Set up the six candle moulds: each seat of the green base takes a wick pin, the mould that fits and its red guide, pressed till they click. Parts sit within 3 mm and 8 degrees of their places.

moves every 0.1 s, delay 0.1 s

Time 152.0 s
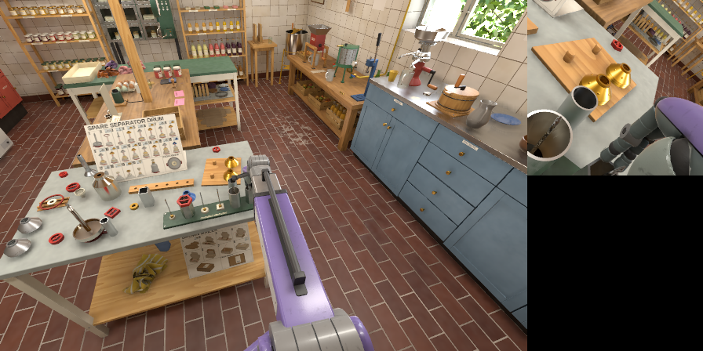C542 R484678432500600500472500596018t515531622i524564623m506564622r492531578l482533571e500626382

R500509500m500502501
R500499499m500503502
R501491499
R501490500
R501493500
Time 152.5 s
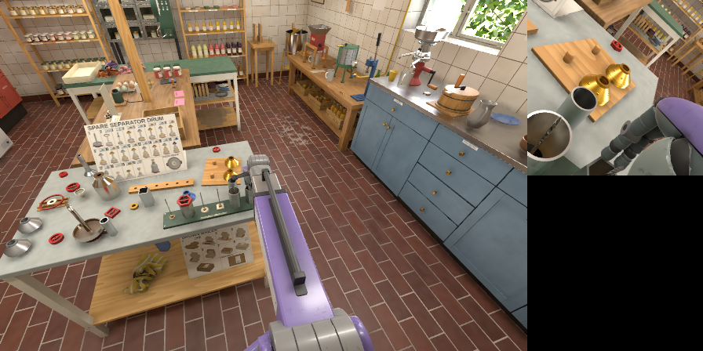C542 R484676432501600500472500596022t515529622i524565623m506566623r492531579l482532571e500624381

Rm500499500
R500499499
hold
hold
hold
R500500500
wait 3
R495487497t500497500i500503500m500504500
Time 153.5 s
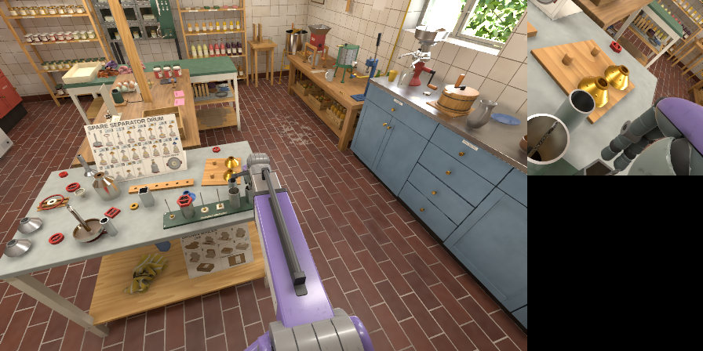C542 R483675432500600500472500596021t515529622i524566623m506565623r492531579l482532571e500624381

R488476495t500493500i500507500m500507500
R472476491t500490500i500510500m500510500
R457482487500499501500t500491500i500509500m500509500
R448488484500498501500
R447491484500498500500
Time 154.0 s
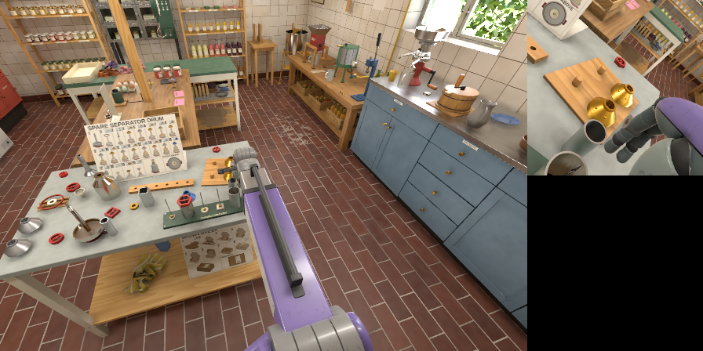C542 R467666427500600500471500596043t515519622i524577623m506577623r492531579l482532571e487617377

R447494483500498500500
R447496483500498501500
R447497483500498501500
R447498484500498500500
R447498484500498500500
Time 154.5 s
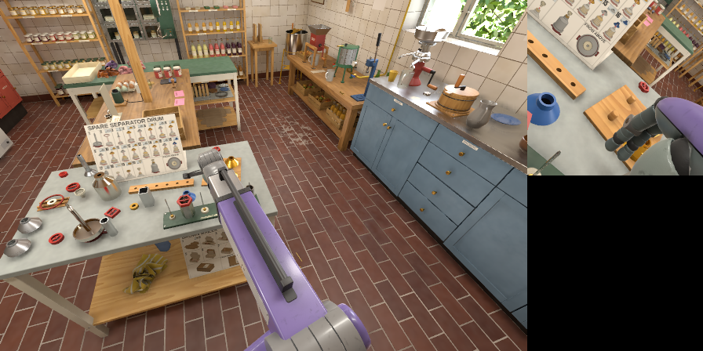C542 R439664418501600500468500595045t515518622i524577623m506578623r492531579l482532571e464615371

R447499484500498501500
R447500483500498501500
R447502483500498501500
R447502484500498501500
R447502484500498501500
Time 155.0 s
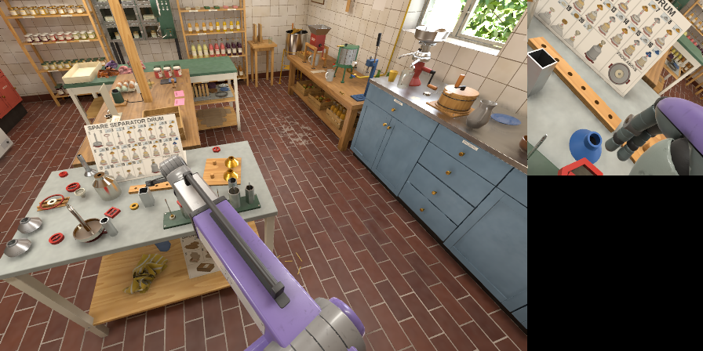C542 R411665410501600500465500594045t515518622i524577623m506578623r492531579l482532571e441616366

R447503483500498501500
R448503483500498501500
R448504484499498501500
R448504484500498500500
R447505483500498500500
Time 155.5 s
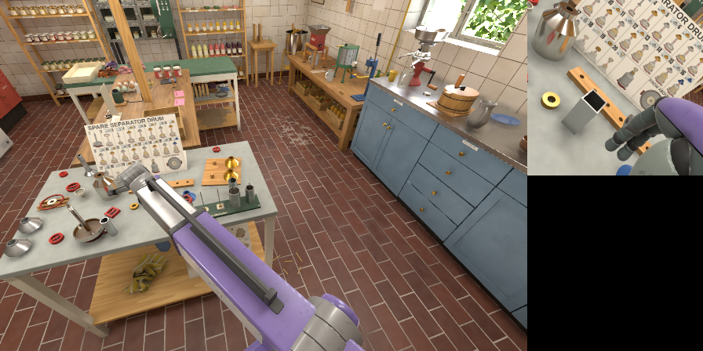C542 R383667402501600500462500592045t515518622i524577623m506578623r492531579l482532571e416617361

R448505483500498501500
R448506484500498501500
R447506484500498501500
R448508484500498501500
R451509485500498501500
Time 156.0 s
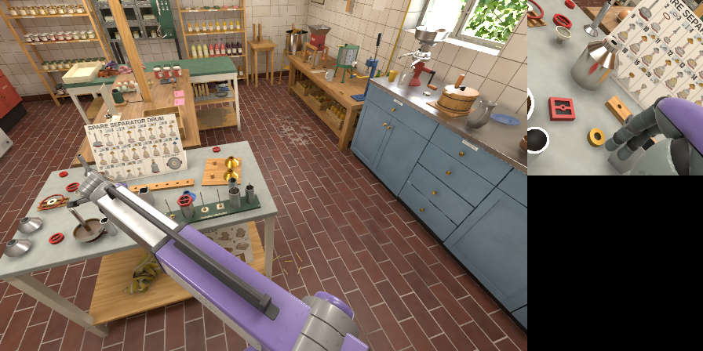C542 R356671394501600500459500591045t515518622i524577623m506578623r492531579l482532571e391621356

R460511487
R472510490500499501500
R486506495
R496501498
hold
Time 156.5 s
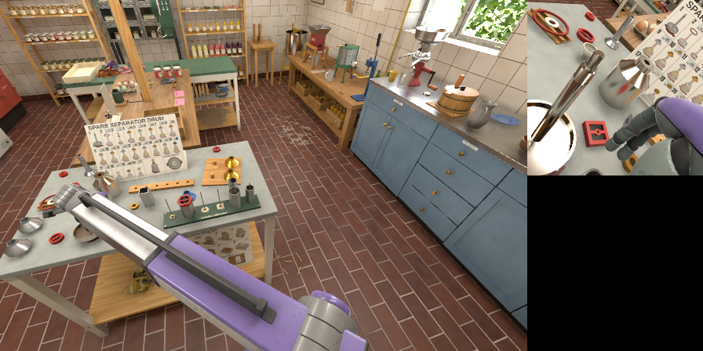C542 R342676390500600500457500590045t515518622i524577623m506578623r492531579l482532571e380624354

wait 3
R502498500
hold
R502498500
hold
hold
R502512500
R502525501
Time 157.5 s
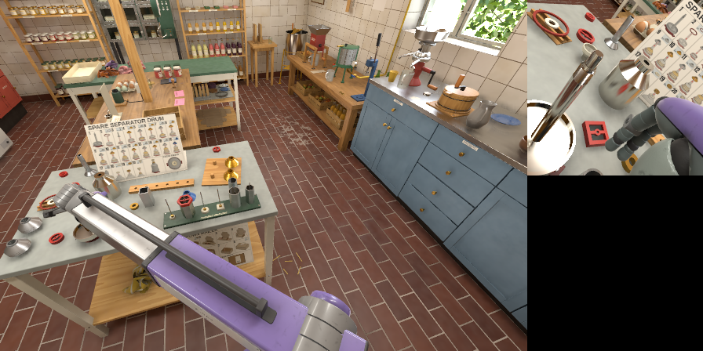C542 R343677390500600500457500590045t515518622i524577623m506578623r492531579l482532571e380626354

R502529501
R502523501
R502514500
hold
hold
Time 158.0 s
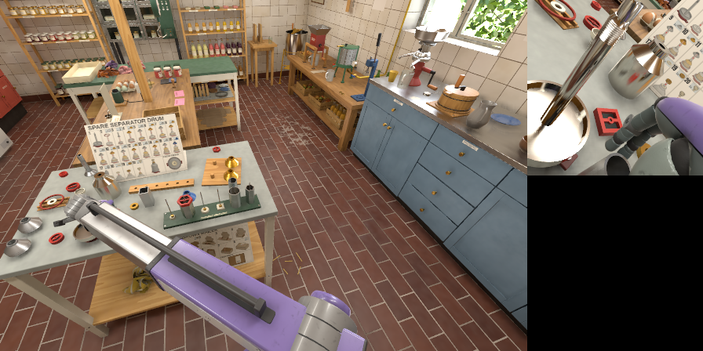C542 R343687390500600500457500590045t515518622i524577623m506578623r492531579l482532571e380635354

Rt500502500i500498500m500497500
Rt500506500i500494500m500494500
Rt500505500
Rt500504500i500494500m500494500
Rt500504500i500494500m500494500
Ri500494500m500494500
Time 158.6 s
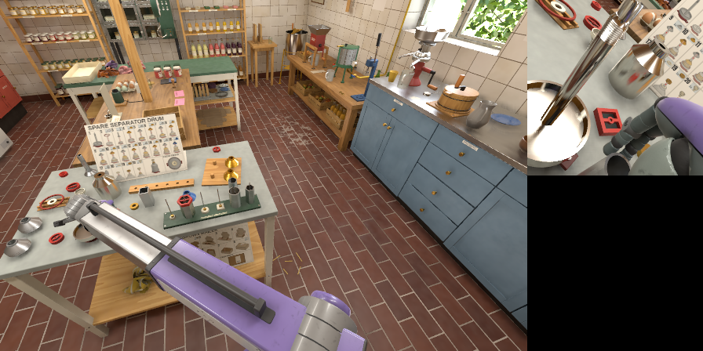C542 R343687390500600500457500590031t515523622i524569623m506569623r492531579l482532571e380635354

Rt500504500i500494500m500494500
Rt500501500i500494499m500494499
Ri500498499m500498499
Rt501511497i499495499m500496498r500500497l501500498
Rt502522493i499492498m500493497r500499496l502499496
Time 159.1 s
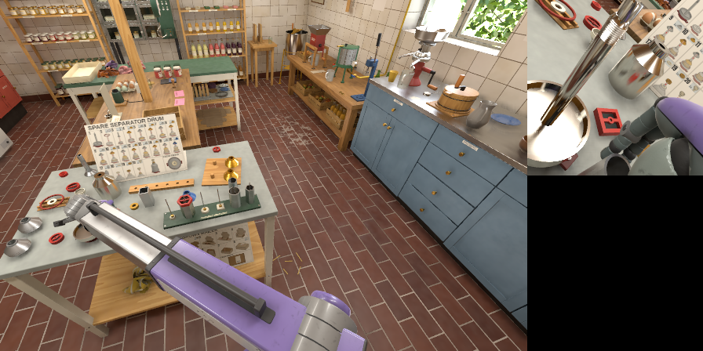C542 R343687390500600500457500590026t515524622i524565623m506565623r492531578l482532570e380635354

Rt503526490i498488497m499489495r500499496
R501497500t502524491m499488495r500499496l502499496
R501493500i498487497m499487495r500499496l502499496
R501487500t502523492i498486497r500499496l501499496
R502480500r500499496l501499496
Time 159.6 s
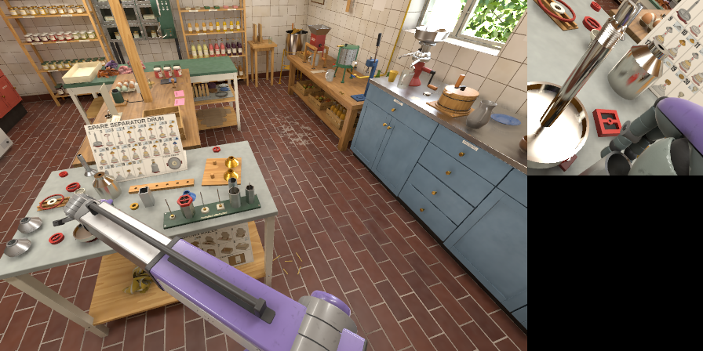C542 R343685390500600500457500590023t515527622i524565623m505564623r492530573l484530564e380633354

R502474499m500488495r500499496l501500496
R501472499t502524491r500499496
R501474500r500499496l500500498
R501483500r500499496l500500498
hold
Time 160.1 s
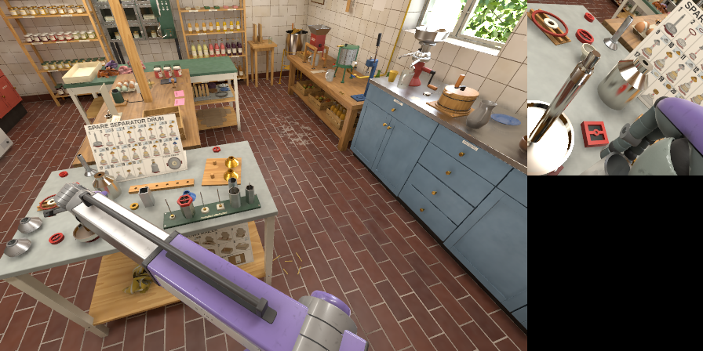C542 R343674390500600500457500590023t515526622i524564623m505564623r492528568l484530559e380623354

Rr500500497l500501499
hold
hold
R512489504r500500497
R524480508
R537474513
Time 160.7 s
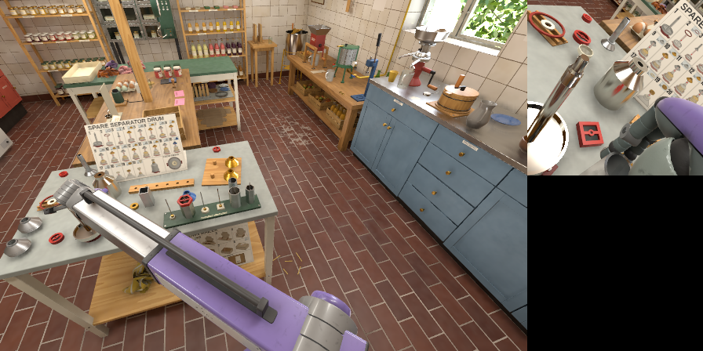C542 R347670392500600500457500590023t515526622i524564623m505564623r492528564l483531557e385619355

R544473516500500501500
R549472517
R551474517
R552475516
R552477515500500500500
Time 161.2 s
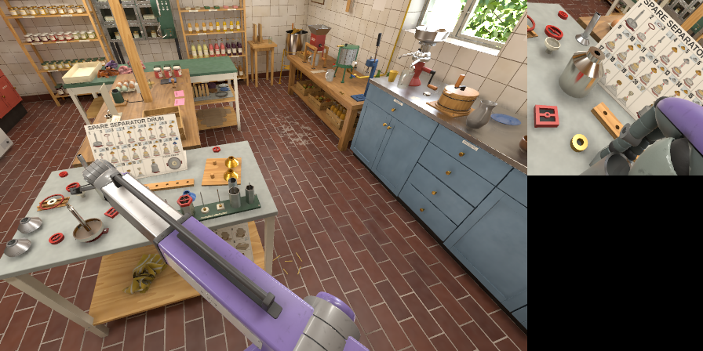C542 R371657400499600500457499590023t515526622i524564623m505564623r492528564l483531557e407609361

R553478515
R553482515499500501500
R552492514
R548505512
R530526507
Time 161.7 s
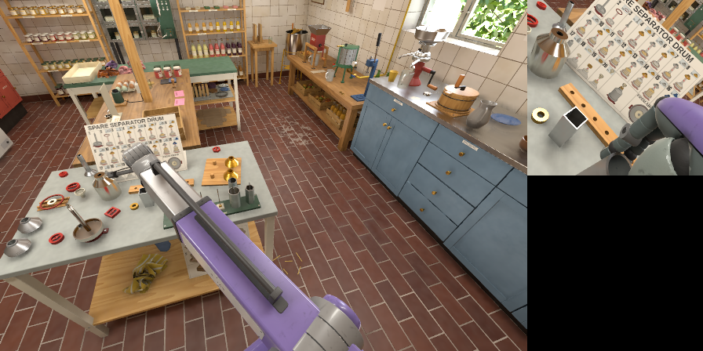C542 R397652407497600499457499590023t515526622i524564623m505564623r492528564l483531557e431605366

R512544502
R502546500
R501537500
R501519500
hold
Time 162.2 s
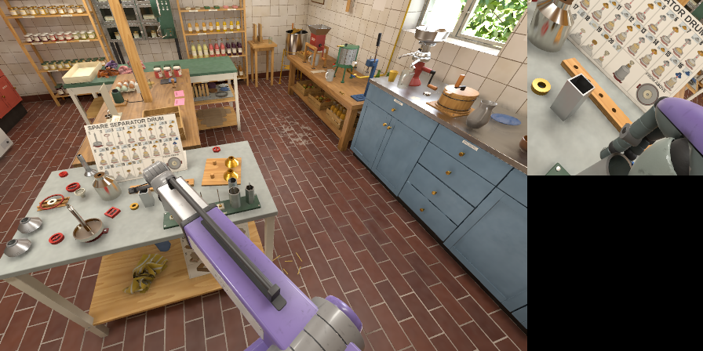C542 R400670408498600499457500590023t515526622i524564623m505564623r492528564l483531557e434620366

R501499499
hold
hold
R501512500501500499500
R500524500502500497500
R500527499502500496500m500489496r499501499l501500500
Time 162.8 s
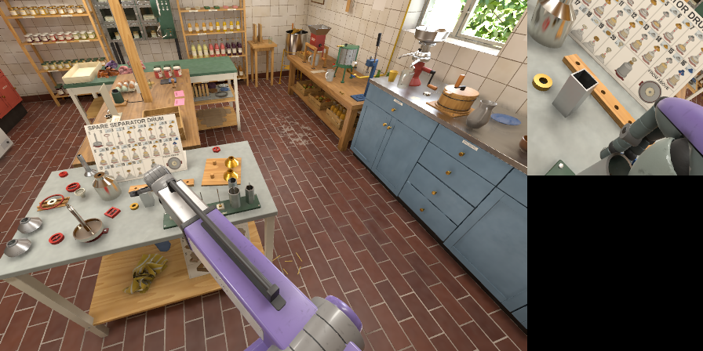C542 R400676408500600500457499590023t515526622i524564623m505564623r492528564l483531557e433625366

R500522499
R501517499
R501514499
R501507500
hold
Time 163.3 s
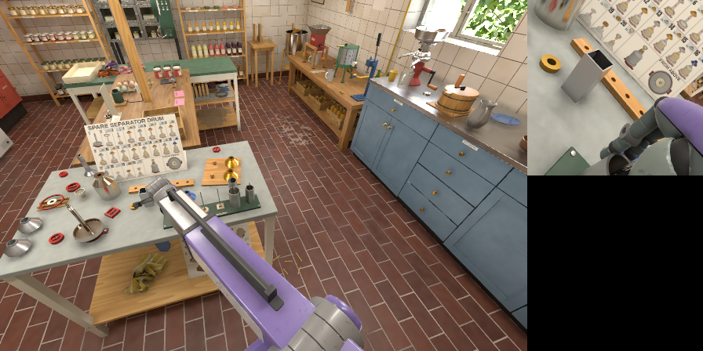C542 R399684408502600502457499590023t514527622i524564623m505564623r492529564l483531556e431632365

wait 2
Rt502512497i498493499m500494498r500500499l500500501
Rt501500500i500501500m500499500r501500500l500500501
Rt500499500m500501500r499500500l501500500
Rr499500500l501500500
Rt500500499i500501500m500501500
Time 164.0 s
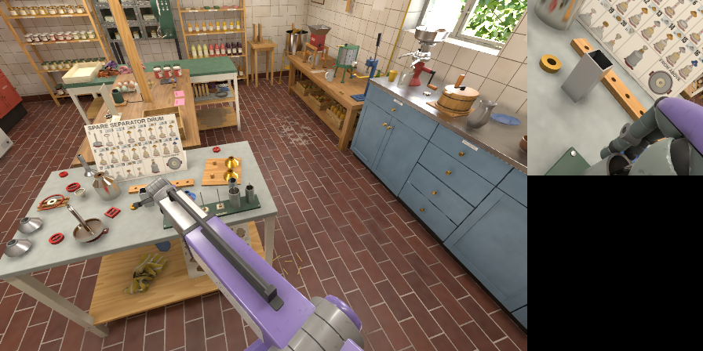C542 R399684408502600501457499590027t514524622i524565623m505566623r492529565l483531557e431632366

Ri500501500m500501500
Rt500496500i500506500m500506500l500500501
Rt500494500i500509499m500508499r500500503l500500502
Rt500495501i499507500m501506500r500502509l500500508
Rt501499500l500500508
Rt501502500r500501506l500501509
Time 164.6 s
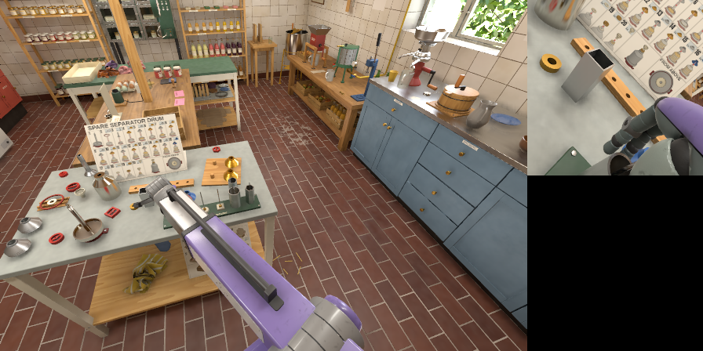C542 R400685408502600501457499590040t514519622i524574623m506574623r492530572l483531563e431632366

Rr500500504l500501505
R502491499r500501503l500502504
R503476498499500501500r499501503l500501502
R503472498499500502500l500501502
R503483498l500500502
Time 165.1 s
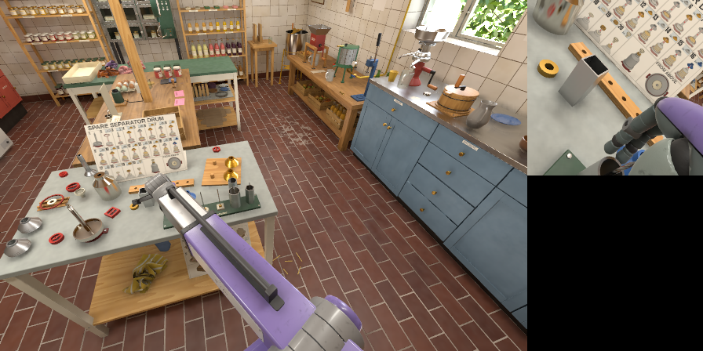C542 R400678407501600501457500590038t515521622i523574623m506574623r491531577l482532568e433626365

hold
R501499500
Rt500503501i500492500m500496500l500500501
Rt500506501i500490500m500492500
Rt500509500i500490499m500489499
Rt500511500i500493499m500494500
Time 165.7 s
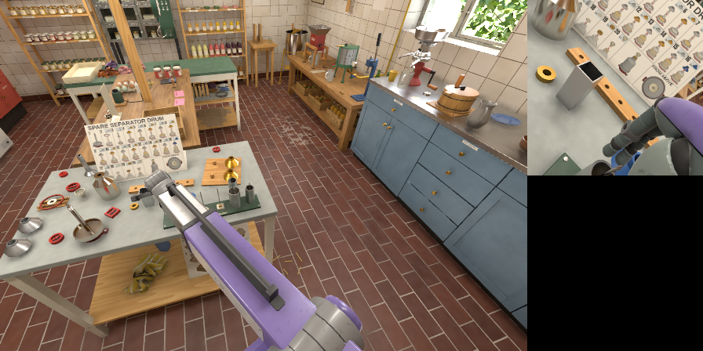C542 R400677407500600500457500590028t515525622i524566623m506568623r491531578l482532570e433625365

Rt500505500m500495500
Rt500504500
Rt500503499i500499500m500497499
Rt501511496i499495499m500494498r501499496l501500498
R501503500t501509497i499496499m500495498r501499497
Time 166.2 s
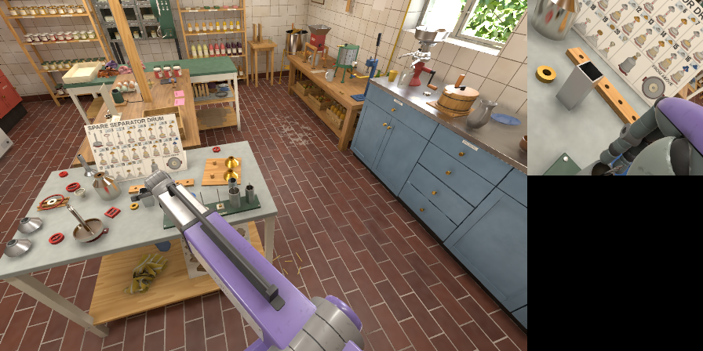C542 R400677407500600500457500590012t515534622i523561623m506561623r491531578l482532570e433625365

R501510500t500502499i500499500m500499500r500500498l501500500
R501512500t499494502i501504501m500504501r500501501l500501502
R502510499499500500500t499492502i501506501m500507502r500501502
R502503499t499493502i501506501m500508502r500500501l500501502
R501494500t499491502i501507501m500508503
